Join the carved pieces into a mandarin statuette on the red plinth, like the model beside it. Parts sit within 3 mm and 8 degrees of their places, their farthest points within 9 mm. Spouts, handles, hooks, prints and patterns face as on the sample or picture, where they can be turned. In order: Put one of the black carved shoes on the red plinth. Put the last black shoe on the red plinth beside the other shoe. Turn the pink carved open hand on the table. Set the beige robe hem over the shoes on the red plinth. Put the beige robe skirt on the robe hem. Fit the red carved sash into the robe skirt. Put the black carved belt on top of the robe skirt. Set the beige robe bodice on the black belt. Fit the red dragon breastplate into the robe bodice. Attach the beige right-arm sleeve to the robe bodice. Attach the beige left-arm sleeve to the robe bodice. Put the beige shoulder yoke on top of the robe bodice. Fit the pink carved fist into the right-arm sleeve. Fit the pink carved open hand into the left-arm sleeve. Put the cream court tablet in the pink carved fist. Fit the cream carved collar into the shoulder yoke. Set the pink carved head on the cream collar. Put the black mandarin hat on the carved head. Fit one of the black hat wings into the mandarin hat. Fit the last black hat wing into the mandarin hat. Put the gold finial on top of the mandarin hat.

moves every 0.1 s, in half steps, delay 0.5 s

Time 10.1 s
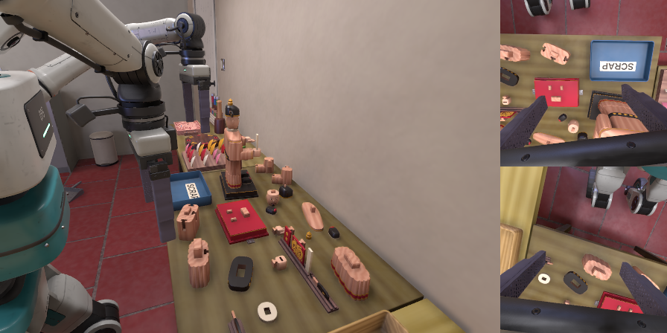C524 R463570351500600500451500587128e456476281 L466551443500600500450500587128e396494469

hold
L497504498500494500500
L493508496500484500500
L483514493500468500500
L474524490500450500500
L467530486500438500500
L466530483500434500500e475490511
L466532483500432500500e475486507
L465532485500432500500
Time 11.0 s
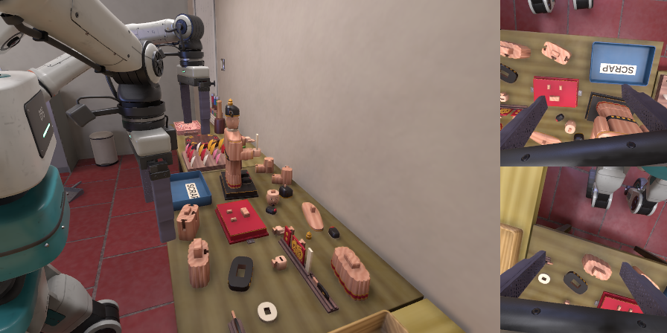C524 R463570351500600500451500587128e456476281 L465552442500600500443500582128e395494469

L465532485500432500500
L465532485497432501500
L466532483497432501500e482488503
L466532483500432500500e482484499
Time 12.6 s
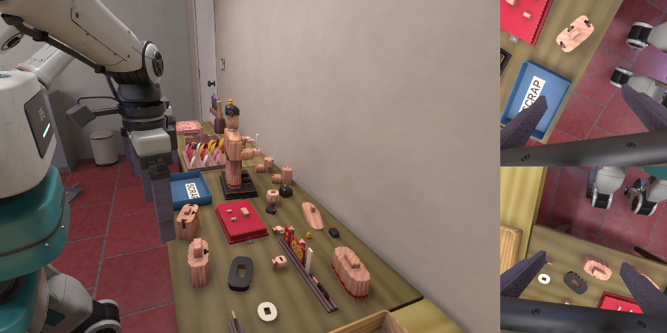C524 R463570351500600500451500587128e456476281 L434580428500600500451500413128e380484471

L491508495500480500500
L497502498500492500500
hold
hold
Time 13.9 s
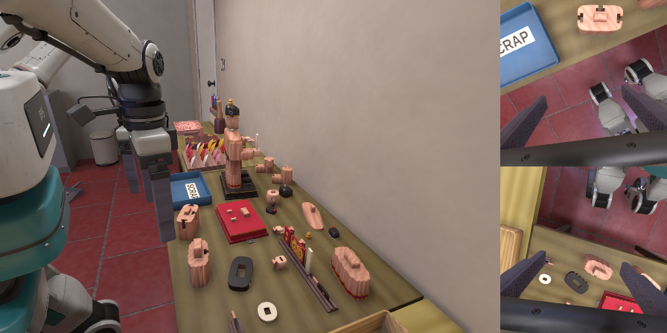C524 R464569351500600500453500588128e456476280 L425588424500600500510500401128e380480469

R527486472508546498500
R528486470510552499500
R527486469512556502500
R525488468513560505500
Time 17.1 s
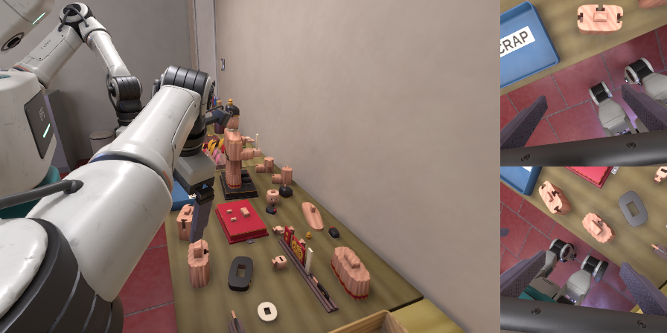C524 R469574361479594525563533430128e476528269 L425588424500600500510500400128e380481468

R510498494485520489500e503468523
R510498494487518490500e502472517
R509498496491514492500e500476516
R509498496494510494500e499482511
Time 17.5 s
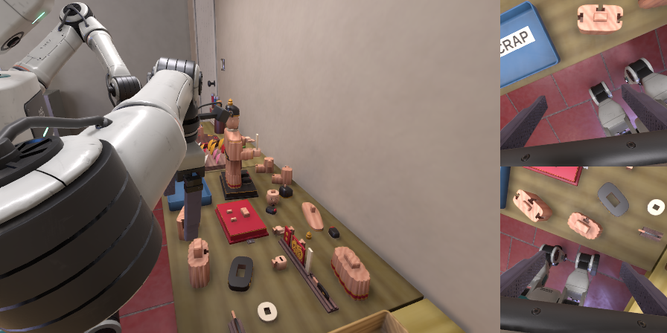C524 R470574361489599512549516414128e480519278 L425588424500600500510500400128e380480468

R506498497496508495500
hold
hold
hold
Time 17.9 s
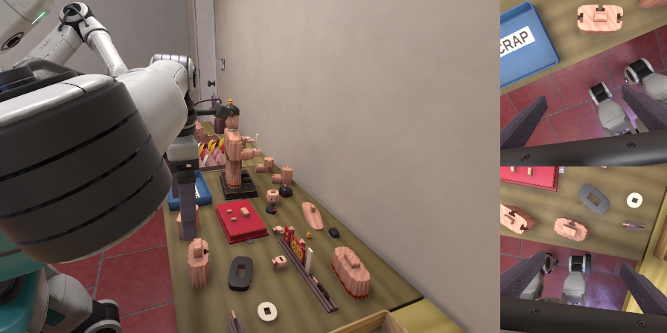C524 R473574360497600503536504407128e481512283 L425588424500600500510500401128e380480468

B501500506
B504500516
R500500500498500499500 B506500528
R501500503 B509500539
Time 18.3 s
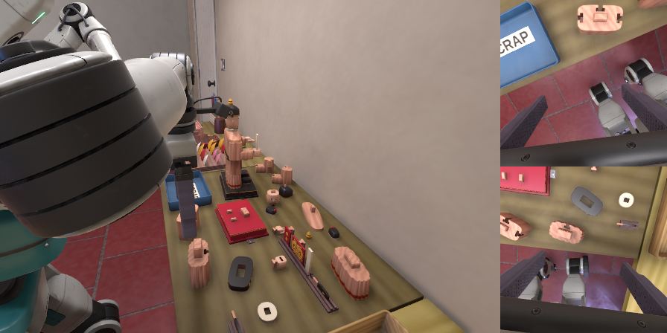C524 R474574359500600500532500405128e481509284 L425588424500600500510500400128e380480468

B511501549
L499500502 B513501558
B514501565
B515501571
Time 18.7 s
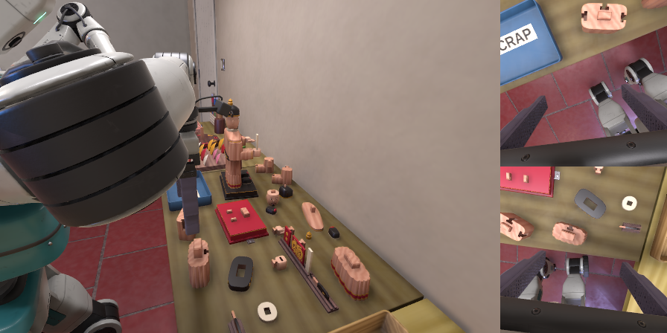C524 R474573363500600500535500406128e483509287 L424588426500600500513500401128e378480469

B516501575
R499500502 B517501577
B517501577
B516501575
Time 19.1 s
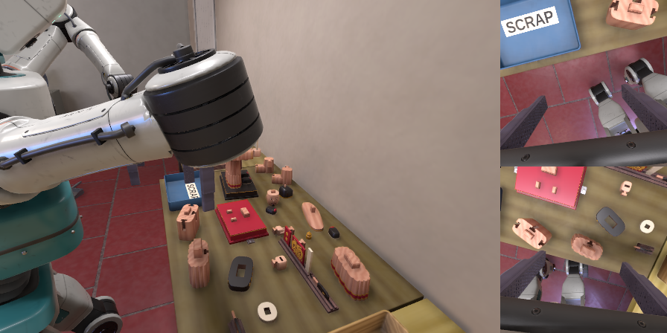C524 R476573383500600500549500413128e496509307 L417588437500600500529500404128e366480471

L498500499 B515501572
B515501568
B513501561
B511501553
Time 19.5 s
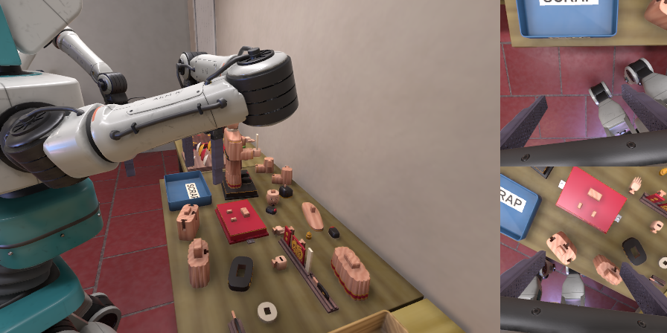C524 R474574410500600500568500427128e510509341 L403588449500600500550500413128e346480472

R501500498 L501500498 B509501544
B508500533
R503500499 B505500522
B502500511
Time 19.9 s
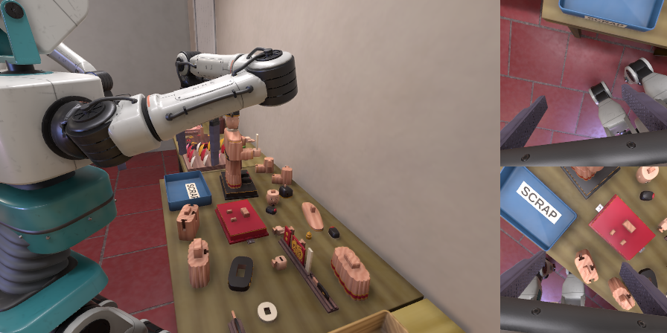C524 R466573435500600500582500443128e516509376 L388588458500600500567500426128e327480467

L503500499 B501500499
B502500488
L502500501 B504500478
R501500498 B506500469
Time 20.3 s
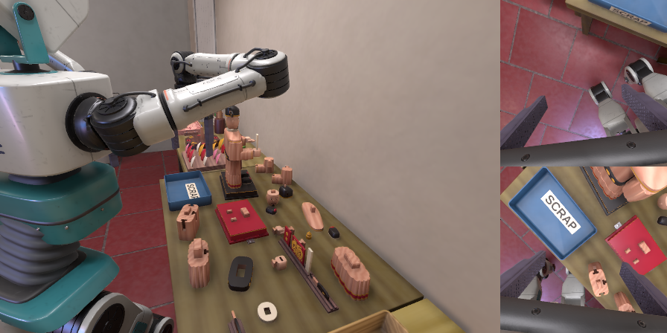C524 R459574448500600500588499453128e515509398 L379588462500600500576500435128e316480463

R501500498 B507499460
B509499451
L503500499 B510499443
R501500498 B511500437
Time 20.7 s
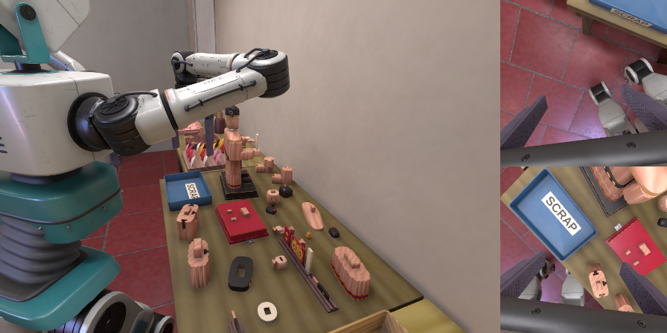C524 R460573448500600500588500452128e516509399 L381588462500600500575500434128e317480464

R501500498 B512500432
B513499427
B514499423
B514499421
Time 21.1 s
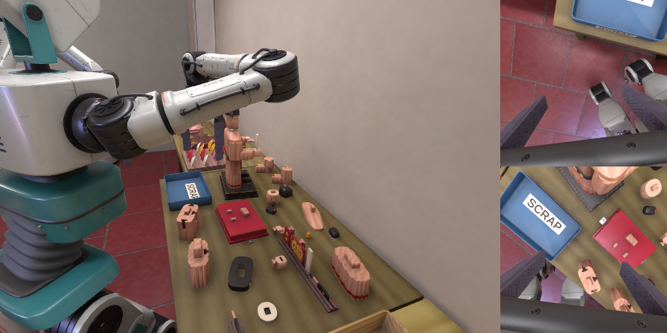C524 R470573441500600500581500441128e519509386 L393588465500600500566500425128e328480474

B514499420
B514499421
B514499423
B513499426
